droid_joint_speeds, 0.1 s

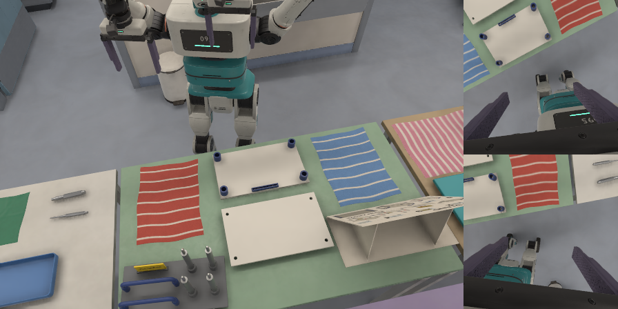R joints 155 26 -126 82 -36 102 -138, 403 -177 462, 0 0 -100, 0 -100 0, 128. L joints 158 31 -104 96 -30 106 -113, 278 125 485, 0 0 -100, 0 -100 0, 128. Torso joints 386. Base. Camera 1199 294 1142, -57 -13 -81, -14 99 -5

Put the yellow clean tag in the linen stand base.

[-0.06, -0.02, -0.01, -0.07, -0.02, 0.00, -0.04, 0.00, -0.05, -0.03, -0.02, -0.05, -0.03, 0.00, -0.04, 0.00, 0.000, 0.048, 0.000, -0.07]
